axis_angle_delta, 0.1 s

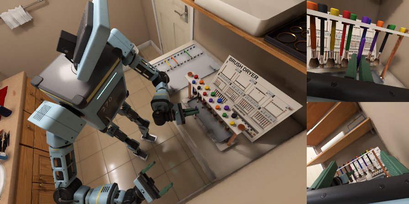R 506 -249 222, 51 73 45, 86 -41 -31, 99. L 552 120 179, 86 52 0, 52 -86 0, 7. Base. Camera 632 -272 906, -38 42 -82, 89 41 -20

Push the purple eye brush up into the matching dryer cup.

right position: 0.0 0.0 0.0
left position: 0.4 0.3 0.0; gripper: 0.0
base: 0.0 0.0 0.0
